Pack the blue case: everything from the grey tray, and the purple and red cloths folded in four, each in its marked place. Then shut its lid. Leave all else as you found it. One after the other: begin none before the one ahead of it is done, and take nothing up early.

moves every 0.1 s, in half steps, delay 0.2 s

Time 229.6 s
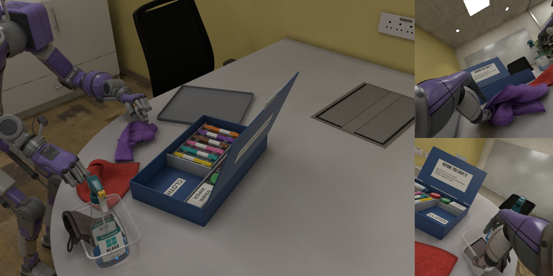C534 R408681466531595502583474450037t515511625i515583626m506543574r490540566e299639460 L432703577542567438443572539013t515472624i515433625m506457574r490460566e343698665

hold
hold
hold
hold
hold
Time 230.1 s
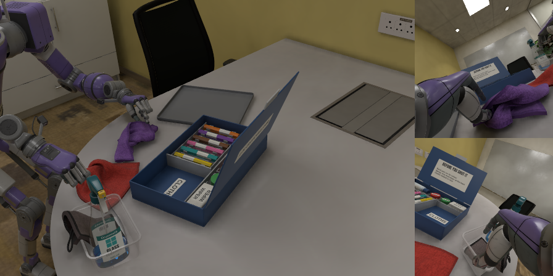C534 R408681466531595502583474451037t515511625i515583626m506543574r490540566e299639460 L433703575542567438443572539013t515472624i515433625m506457574r490460566e344698663

L501498502
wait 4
Lt500496500i500503500
Lt500494500i500505500
hold
Lt500495500i500505500
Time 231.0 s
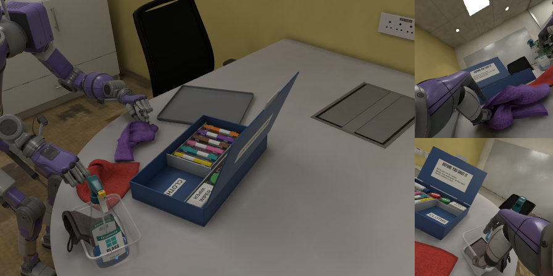C534 R408681466531595502583474451037t515511625i515583626m506543574r490540566e299639460 L433703575542567438443572539010t515471624i515434625m506457574r490460566e344698663

Lt500496500i500505500
Lt500496500i500505500
Lt500496500i501505500
Lt500495500i501505500
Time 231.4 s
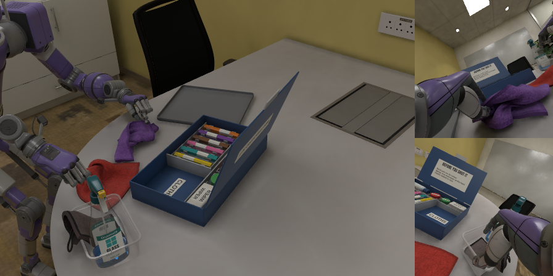C534 R408681466531595502583474451037t515511625i515583626m506543574r490540566e299639460 L433703575542567438443572539001t515465624i516441626m506456574r490460566e344698663

Lt500495500i501505500
Lt500495500i501506500
Lt500493500i501507499
Lt500492499i501508498
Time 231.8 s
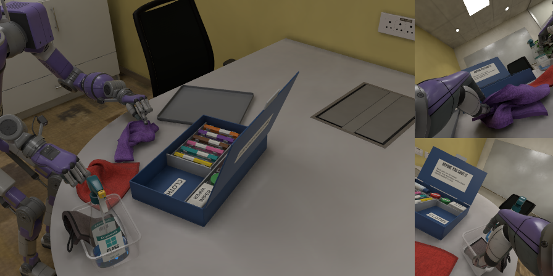C534 R408681466531595502583474451037t515511625i515583626m506543574r490540566e299639460 L433703575542567438443572539000t515462625i516444626m506456574r490460566e344698663

Lt500493498i500506498
Lt501486495i502515495m500500499r500500499
Lt502478491i504522491m500500497r500500497
Lt503473489i505526489
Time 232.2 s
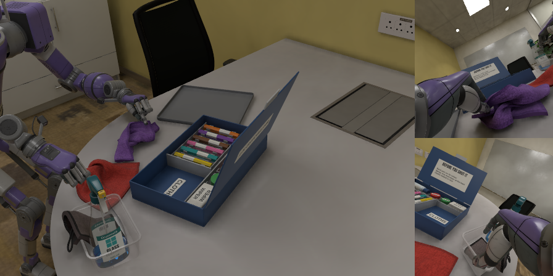C534 R408681466531595502583474451037t515511625i515583626m506543574r490540566e299639460 L433703575542567438443572539000t515462626i516446626m506456574r490460566e344698663

Lt503473489m500500497r500500497
Lm500500497r500500497
Lm500500497
Lm500500497r500500497
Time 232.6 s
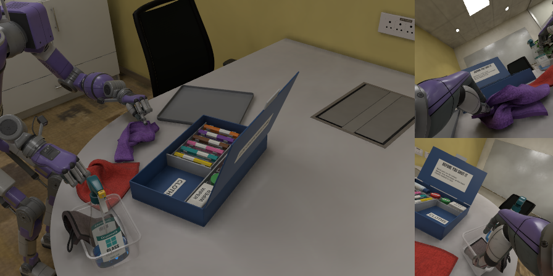C534 R408681466531595502583474451037t515511625i515583626m506543574r490540566e299639460 L433703575542567438443572539000t515462626i516447626m506456571r490460562e344698663

Lm500500497r500499497
Lm500500497
Lm500500497r500499497
L500498500501500502500m500500497r500499498
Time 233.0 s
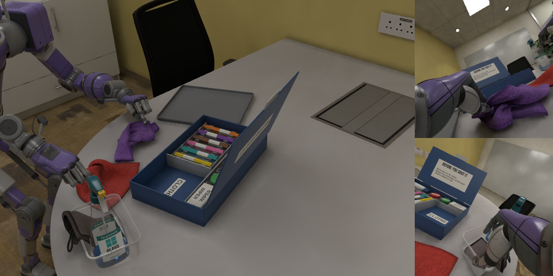C534 R408681466531595502583474451037t515511625i515583626m506543574r490540566e299639460 L433703575542567438443572539000t515462626i516447626m506456567r490459559e344698663

L500486500503500500500m500499498
L499470498504500499500m500499498r500499499
L497452497506500501500
L498440494508502501500e514508476
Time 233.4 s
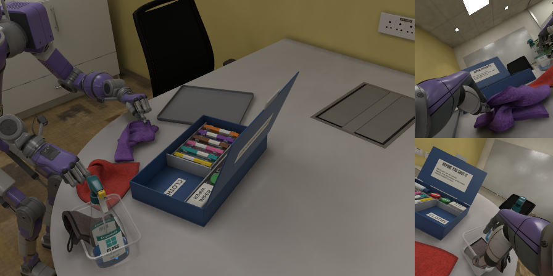C534 R408681466531595502583474451037t515511625i515583626m506543574r490540566e299639460 L433701575542568439443571540000t515462626i516447626m506456564r490458556e344699663

L498432494508502501500
L498432494508502501500
L496434495508502501500
L496432495508502501500
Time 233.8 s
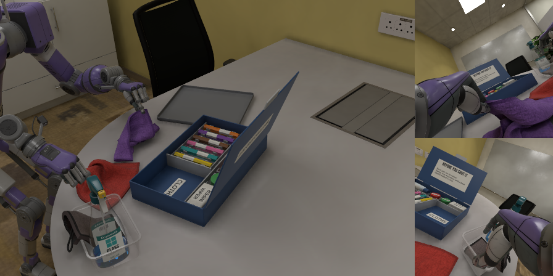C534 R408681466531595502583474451037t515511625i515583626m506543574r490540566e299639460 L432689574540571442443569545000t515462626i516447626m506455563r490457556e347700658

L496434495510502500500
L498436494508502501500
L499448496507502502500
L499464498506502501500
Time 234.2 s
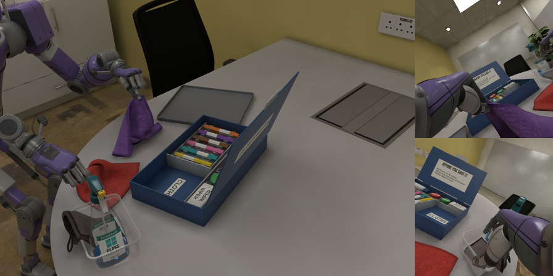C534 R408681466531595502583474450037t515511625i515583626m506543574r490540566e299639460 L432675574539575447443565550000t515462626i516447626m506455563r490457556e356697656

L499482498
L499494498
hold
hold
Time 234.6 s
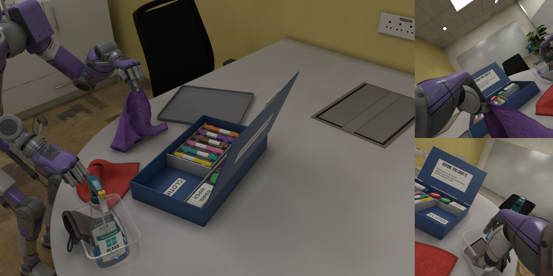C534 R408681466531595502583474451037t515511625i515583626m506543574r490540566e299639460 L432669573538577449443563553000t515462626i516447626m506455563r490457556e363694655

hold
hold
hold
hold
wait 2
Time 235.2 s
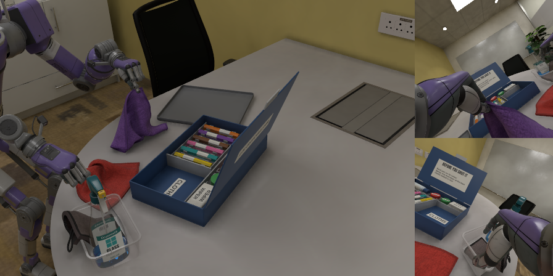C534 R408681466531595502583474451037t515511625i515583626m506543574r490540566e299639460 L432668573538577449443563553000t515462626i516447626m506455563r490457556e363694655

hold
L502484499
L502466496503500500500
L502448496504500499500
L503434495507500499500
L502426493507502499500
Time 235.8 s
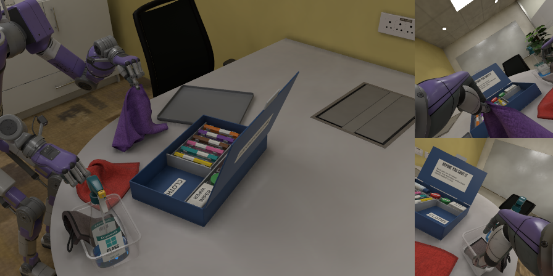C534 R408681466531595502583474450037t515511625i515583626m506543574r490540566e299639460 L432664573538577450443563553000t515462626i516447626m506455563r490457556e365693654

L502424493507502499500
L503426495507502499500
L502424493507502499500
L504424492507500499500e555444469
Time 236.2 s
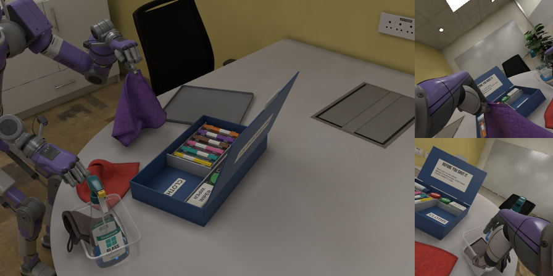C534 R408681466531595502583474450037t515511625i515583626m506543574r490540566e299639460 L432649571538580453444560557000t515462626i516447626m506455563r490457556e378684651

L504428492504500499500
L503438495504502499500
L500456497
L500478500
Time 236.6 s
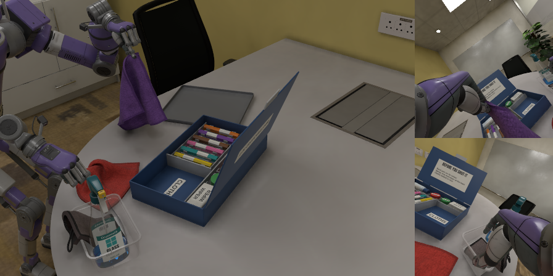C534 R408681466531595502583474450037t515511625i515583626m506543574r490540566e299639460 L433634570539581456445558560000t515462626i516447626m506455563r490457556e389673645

hold
hold
hold
hold
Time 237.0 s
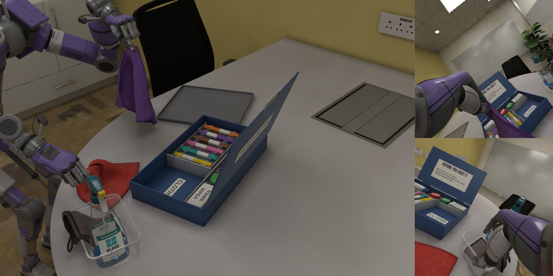C534 R408681466531595502583474451037t515511625i515583626m506543574r490540566e299639460 L433630570538582457445557561000t515462626i516447626m506455563r490457556e392668643

hold
hold
hold
hold
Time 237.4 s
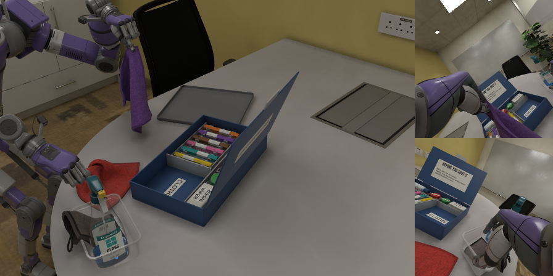C534 R408681466531595502583474451037t515511625i515583626m506543574r490540566e299639460 L433630570538582457445558561000t515462626i516447626m506455563r490457556e392668643

hold
hold
hold
hold
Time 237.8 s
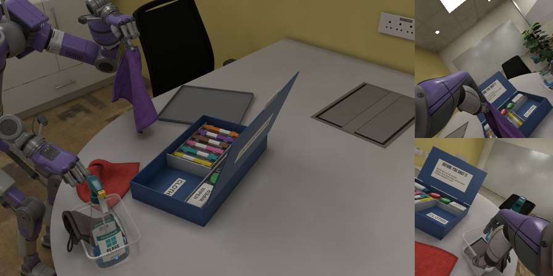C534 R408681466531595502583474451037t515511625i515583626m506543574r490540566e299639460 L433630570538582457445558561000t515462626i516447626m506455563r490457556e392668643

hold
hold
hold
hold
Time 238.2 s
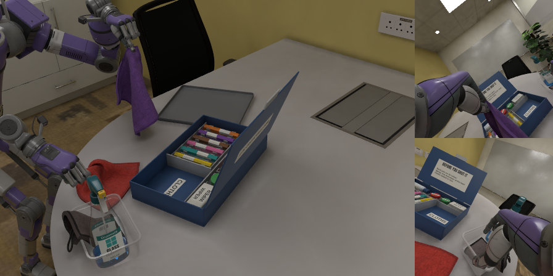C534 R408681466531595502583474451037t515511625i515583626m506543574r490540566e299639460 L433630570538582457445558561000t515462626i516447626m506455563r490457556e392668643

hold
hold
hold
hold
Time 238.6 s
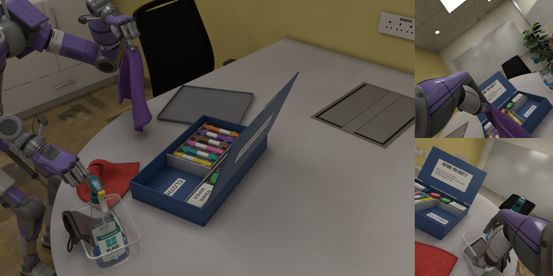C534 R408681466531595502583474451037t515511625i515583626m506543574r490540566e299639460 L433630570538582457445558561000t515462626i516447626m506455563r490457556e392668643

hold
hold
hold
hold
